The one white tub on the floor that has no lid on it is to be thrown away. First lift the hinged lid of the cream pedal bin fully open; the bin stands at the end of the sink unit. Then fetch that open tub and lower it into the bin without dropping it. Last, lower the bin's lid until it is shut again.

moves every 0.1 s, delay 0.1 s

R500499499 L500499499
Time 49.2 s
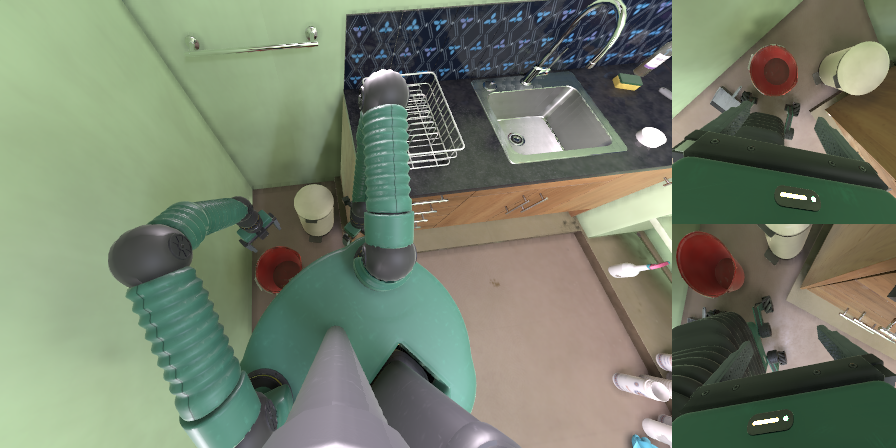C569 R522723324500600500568500574110e525580346 L434710316500600500567500574110e436579268 E452569

E509497
E532489
R500498499 E565478
E598467
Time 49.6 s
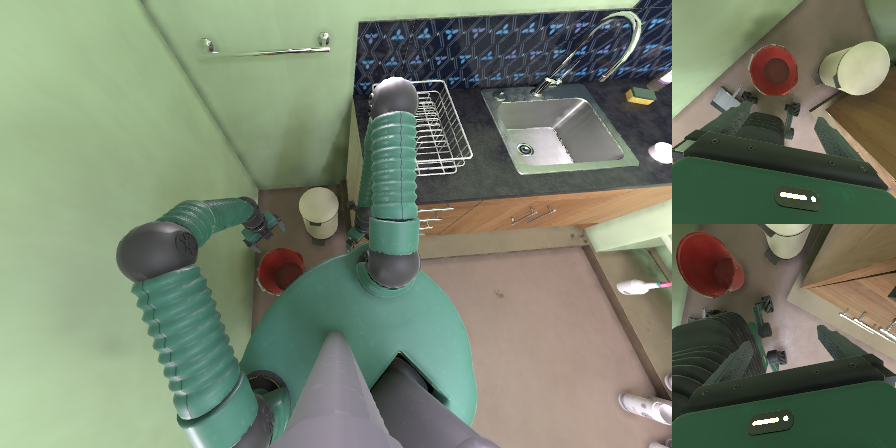C568 R529723322500600500573500568110e534580343 L441710320500600500573500569110e439580272 E456567

E622459
E633456
E630457
E614462
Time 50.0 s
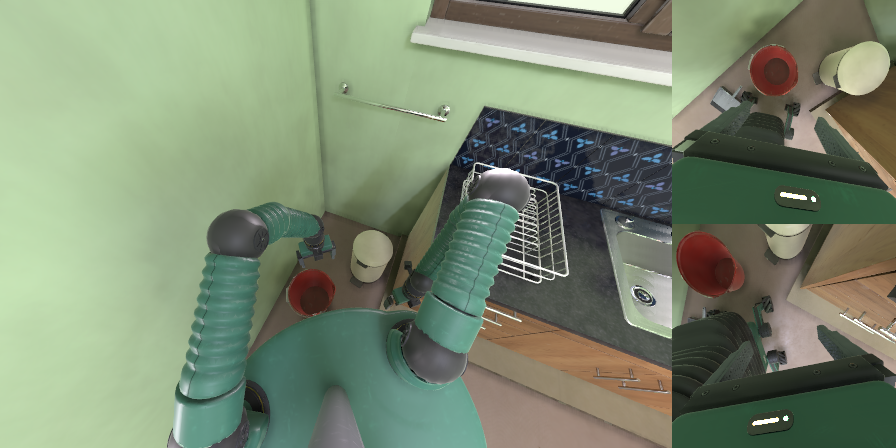C558 R568726293500600500597500523110e583583310 L491713336500600500597500523110e465583296 E487557

E585471
L499498499 E550483
hold
hold
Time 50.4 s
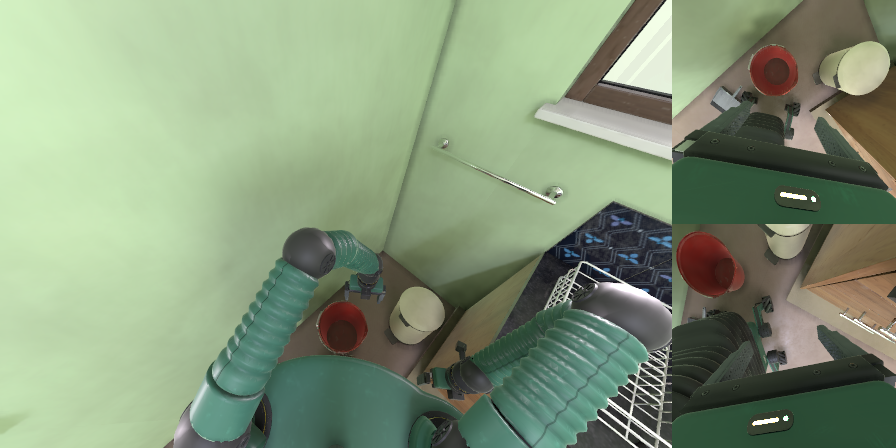C551 R585728264500600500599500487110e605585274 L528715332500600500599500487110e490585303 E507550

hold
hold
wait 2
R498491508500502500500 L492493501501504500500
R497483516500504500500 L485487503502509501493
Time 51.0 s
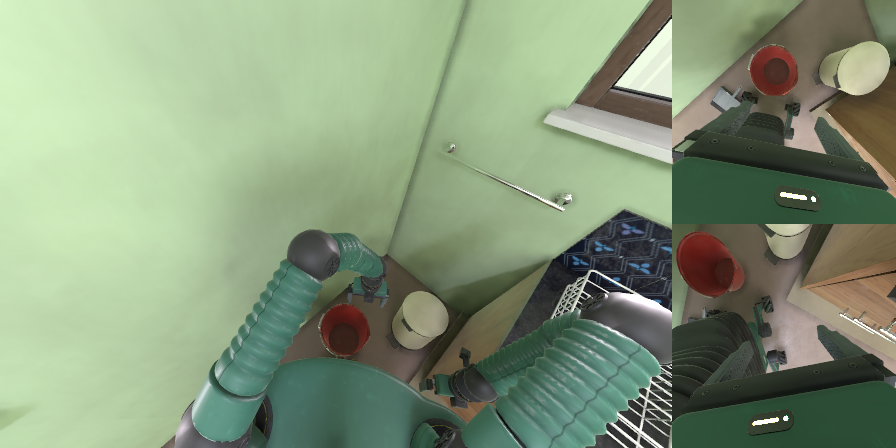C550 R586728263500600500599500485110e606585273 L530715331500600500599500486110e491585303 E508550

R496479520500506500500 L478481505503514502500
R495478521500506500500 L473478506503517502496
R495476521500506500500 L471476507503518503500
R495476521500506500500 L471476507503518503495
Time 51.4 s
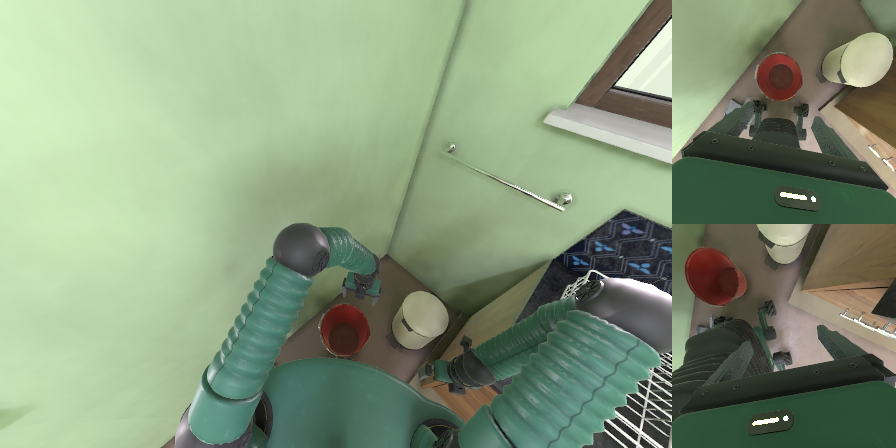C550 R585721271500600500598500478110e596575274 L522708333498600504594503467099e485578301 E508550

R497475519500506500500 L472477507503518503500
R500474516500507500500 L472477507503518503496
R501472513500507500500 L472476507503518503500
R503470510500507500500 L472476507503518503496
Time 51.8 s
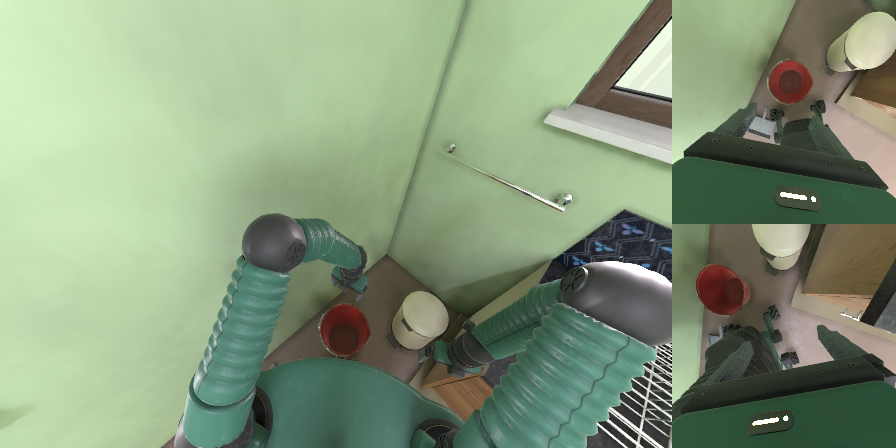C550 R584710279500600499595500468110e582564274 L510699337496599510581509443090e477569298 E508550

R504469506501507499500 L472476507504518503500
R506469502500506499500 L472476507504517503495
R508470498500506500500 L472476507503517503500
R509470496500506500500 L472477507503518503496
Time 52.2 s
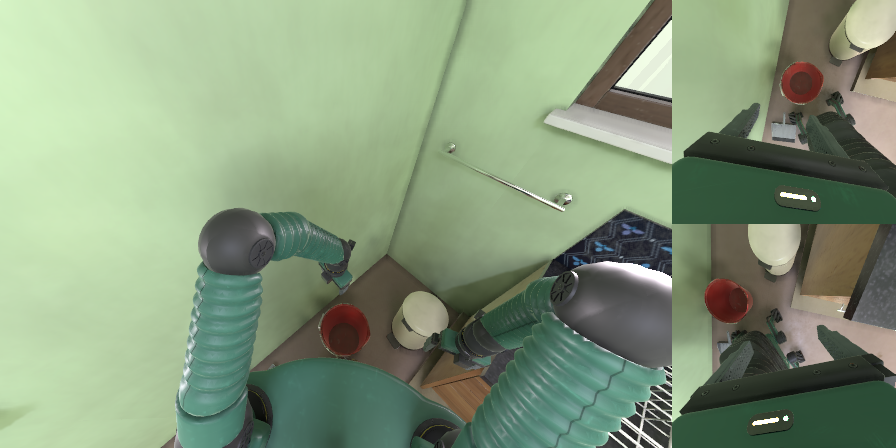C550 R586697283500600500591500459110e568554267 L498688340496599517563515424081e468560292 E508550

R510470494499506500500 L472477507503518503500
R510471493499506500500 L472476507503518503496
R510471493499506499500 L473476507503518503500
R510471493499506499500 L473477507503518503495
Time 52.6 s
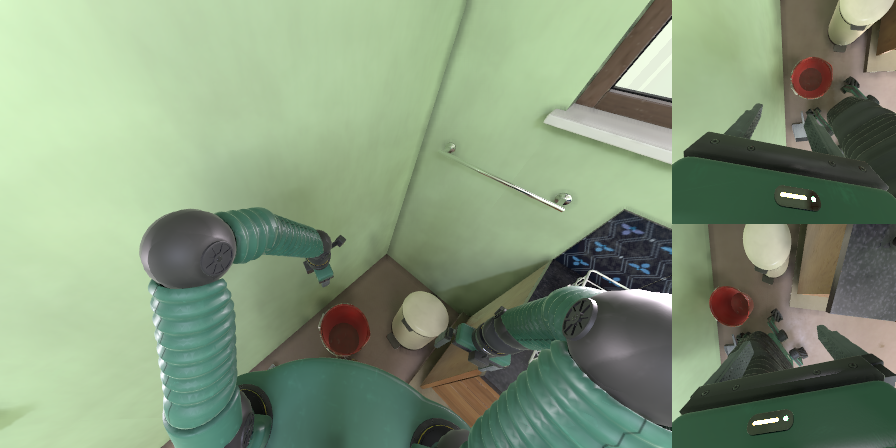C550 R590684281499600501587501450110e561548256 L486679344497597522539522410073e458554285 E508550

R510473493499506500500 L473477507503518502500
R509477494499505500500 L473476507503518502496
R505486496 L473476507503518503500
R502495498 L475478507503517503500
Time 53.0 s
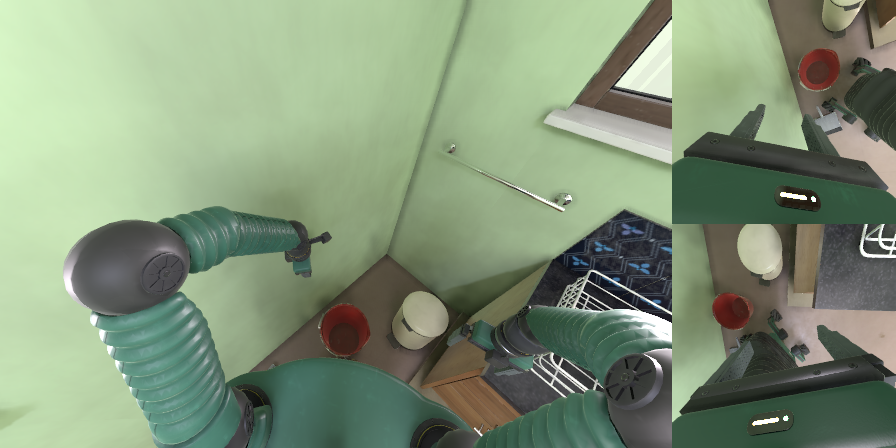C550 R594673279500600500582501443110e558544245 L475669347500596527512527404064e449550277 E508550

L479482506503514502500
L485487504502510501500
L492493501501505501500
L497497500500502500497
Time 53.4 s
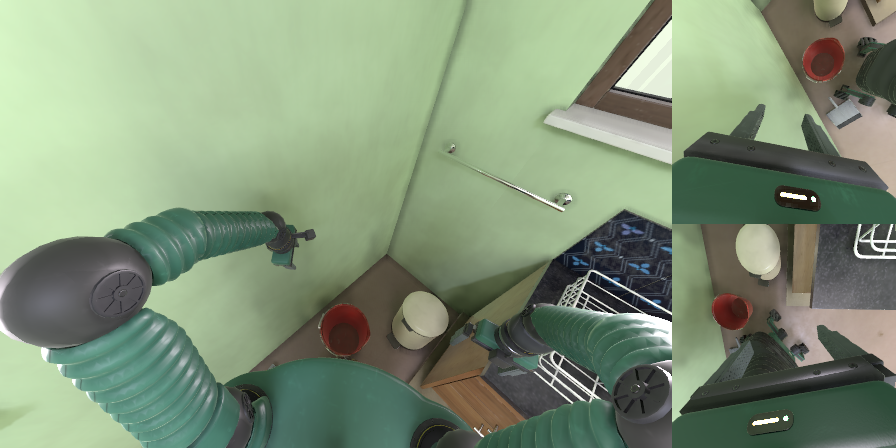C550 R595672279500600500582500443110e558544244 L466661350503595531491531405064e445548271 E508550

L500498499500500500497
L500499499500500500497
hold
hold
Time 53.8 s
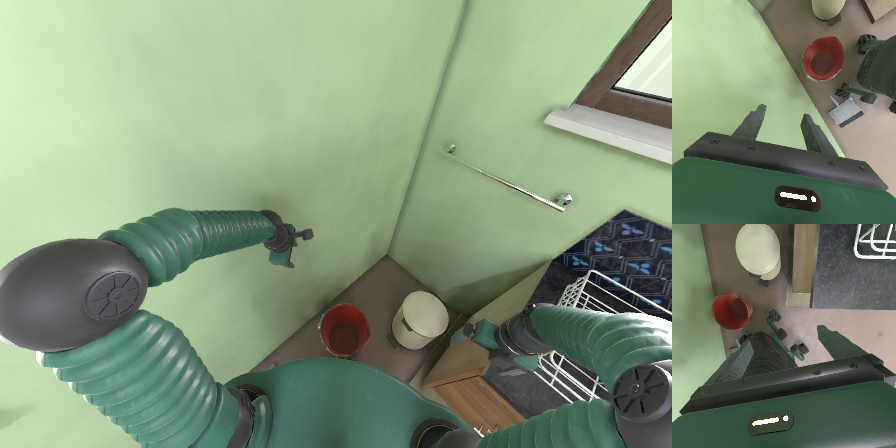C550 R595672279500600500582500443110e558544244 L465661350504595531489531405061e444548270 E508550

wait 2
L500498499
R499497499 L499497498
L499497498
hold
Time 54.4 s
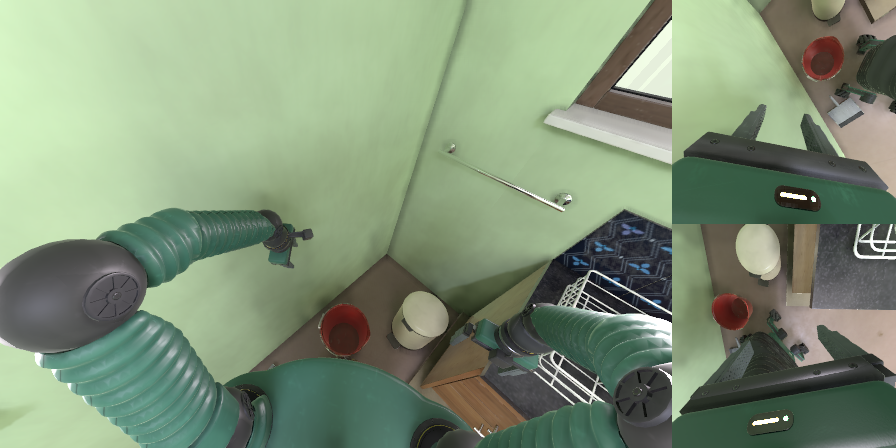C550 R595672279500600500582500443110e558544244 L465661350504595531490531405061e444547270 E508550

hold
hold
B498499496
B494497484
R500499498501500500500 B488495469
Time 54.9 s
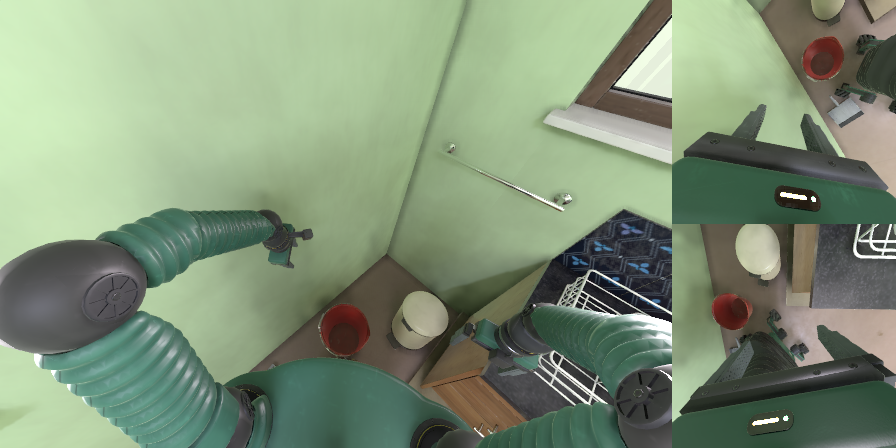C550 R595672279500600499582500443110e558544243 L465661350504595530489531405061e445547269 E508550

B483493454
B478492443
R502499497 B475491437
B475490434
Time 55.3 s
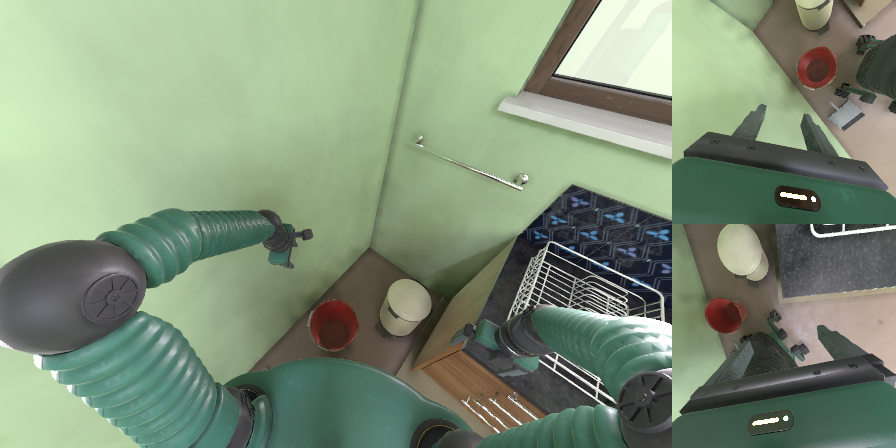C550 R595672278500600500582500443110e559544243 L466661350504595530489531405061e445547269 E508550

B476491437
B479492445
B484494456
B489496470
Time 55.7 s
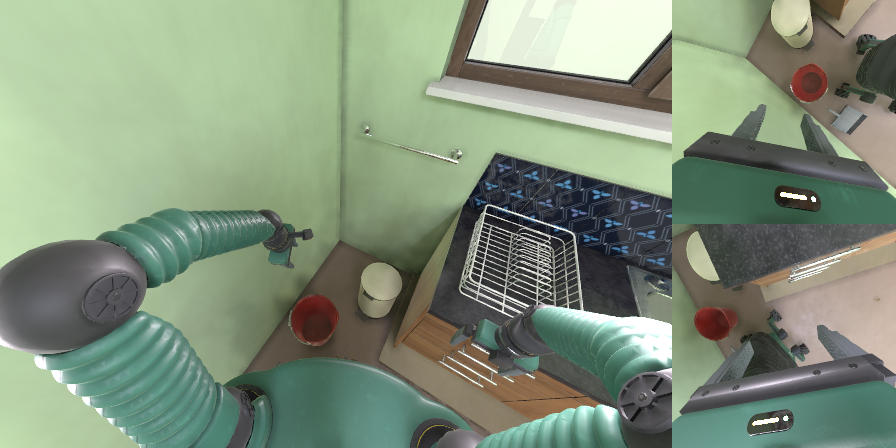C550 R594672279500600501582501443110e557544244 L465660350503595531489531405061e443547271 E508550

B495498486
B502497490
B510494480
B517490465
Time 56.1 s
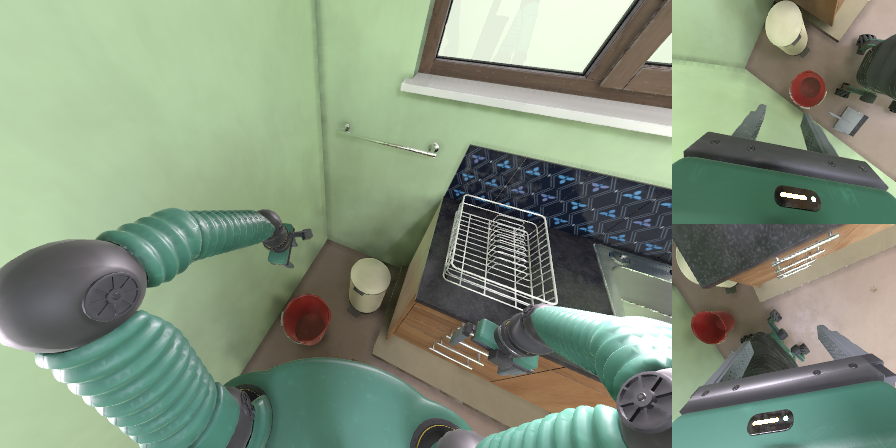C550 R595672279500600501582500443110e558544244 L465660351504595531489531406061e444548271 E508550

B522485451
B526482441
B528481435
B529481434
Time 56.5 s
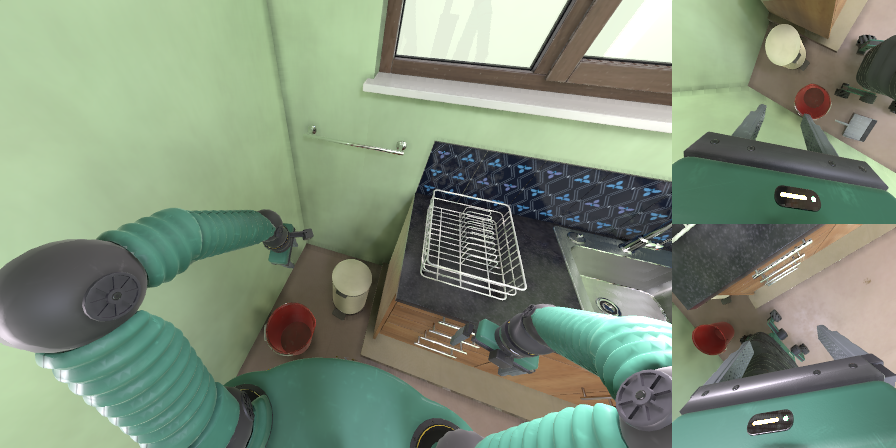C550 R596672279500600500582500443110e560544244 L466661350504595531490531405061e446547270 E508550

B528482437
B524484444
B519488455
B514492468
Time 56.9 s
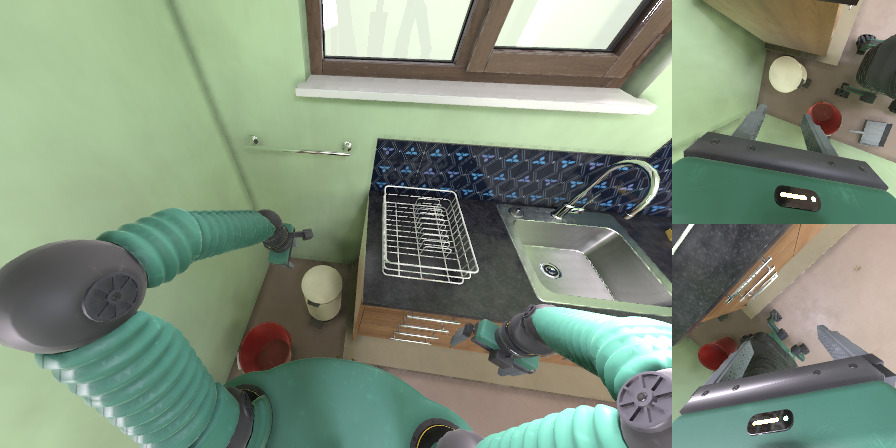C550 R595672278500600500582500443110e558544242 L465661350503595530489530405061e444547269 E508550

B507496484
hold
hold
hold
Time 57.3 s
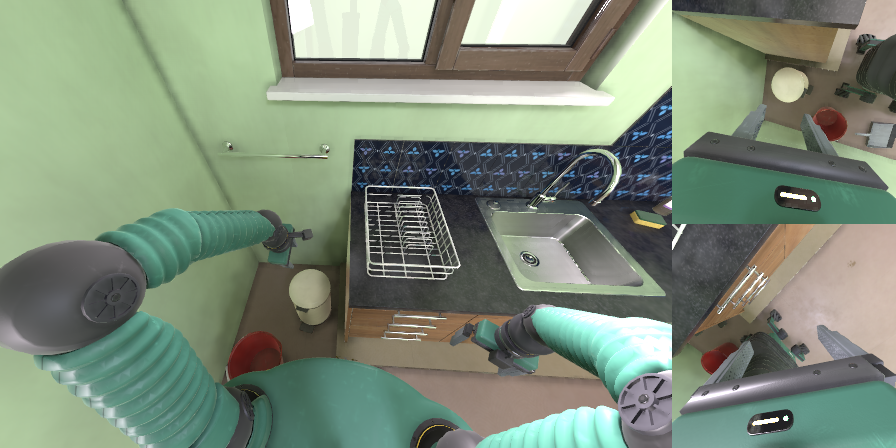C550 R594672278499600500582501443110e557544243 L464660350503595530489531405061e443547269 E508550

hold
hold
hold
hold
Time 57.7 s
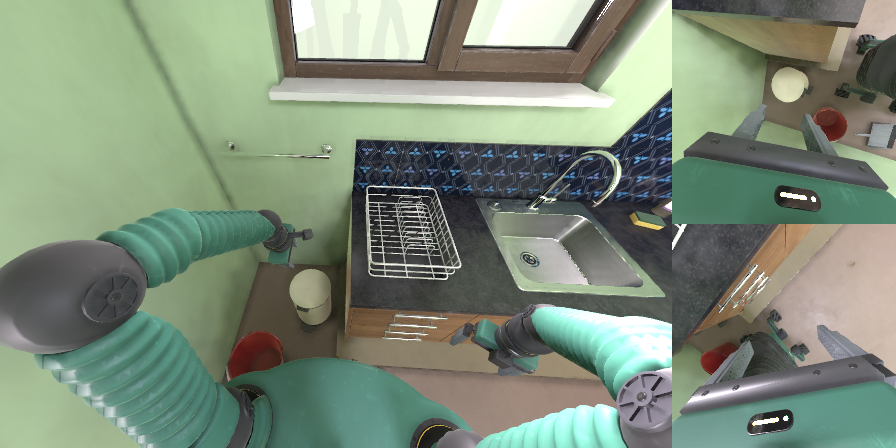C550 R595672279500600500582500443110e558544243 L465660350504595531489531405061e444547270 E508550

hold
hold
hold
hold
R500502499e500503501 L500502499
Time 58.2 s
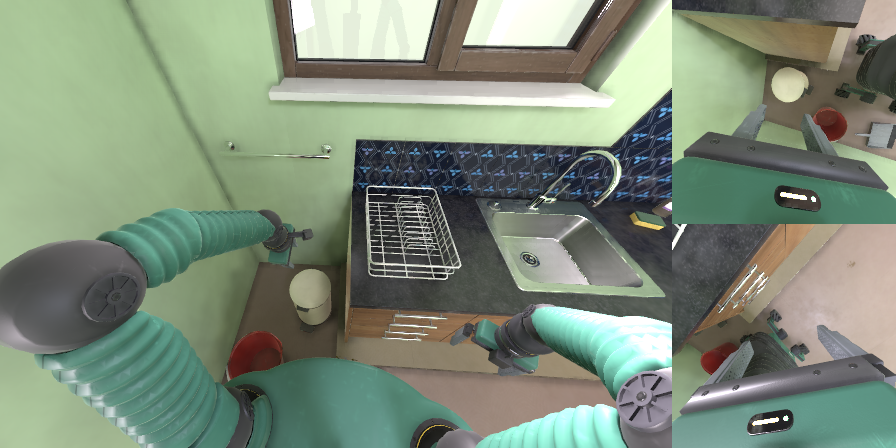C550 R595672279500600500582500443110e558544243 L465660350504595531489531405061e444547270 E508550

R500506499e500508501 L500506499e500508501
R499510499e500512500 L499510499e500512500
R499514499e500516499 L499514499e500516500
R500519499e500520501 L499519499e500520501
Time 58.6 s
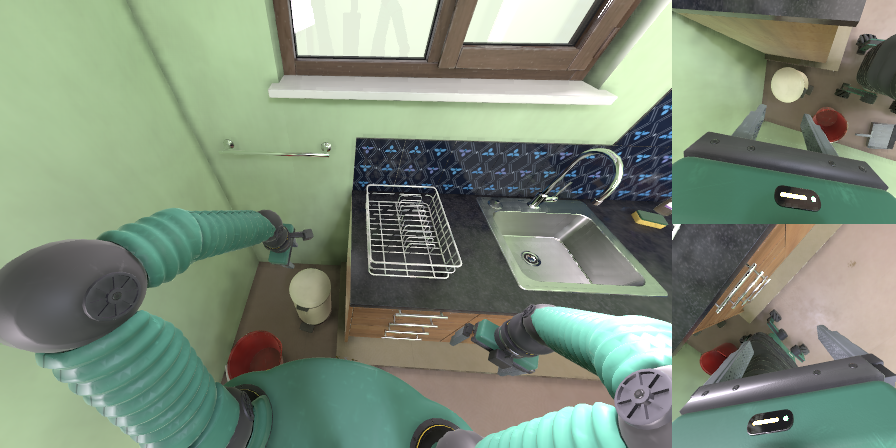C550 R595672279500600500582500443110e558544244 L465661350504595531489531405061e444547270 E508550

R500522499e501522504 L500522499e499522502
R500524500e501522506 L500524499e499522504
R500523500e501521505 L500523499e499522503
R499520499e500521501 L500520499e500521501
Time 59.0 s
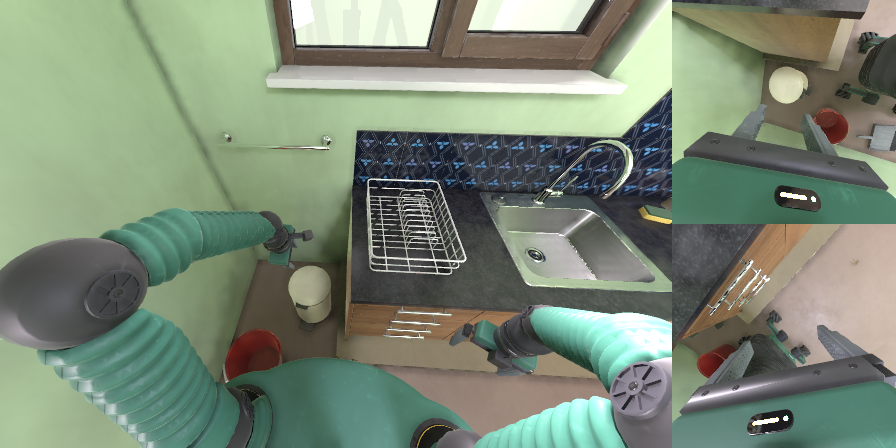C550 R595673279500600500582500443110e558544245 L465662350504595531489531405061e444548271 E508550

R499519498e500520499 L499518499e500521500
R500519498e500521500 L499519499e500521500
R500520499e500521501 L500520499e500521501
R500519500e500521500 L500519499e500521500
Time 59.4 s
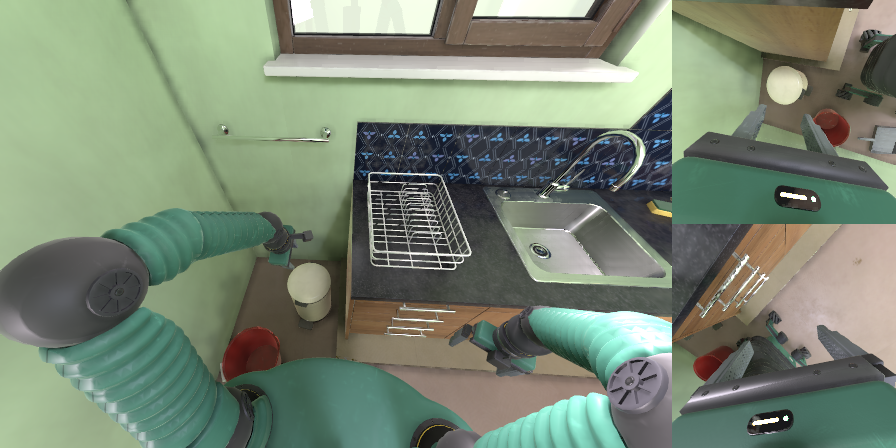C550 R595674279500600500582500443110e559544246 L465662350504595531489531405061e444548271 E508550

R500519500e500521500 L500519499e500521500
R499518499e500521499 L500518499e500521500
R499519499e500521500 L499519499e500521501
R500519499e500521500 L499519499e500521500
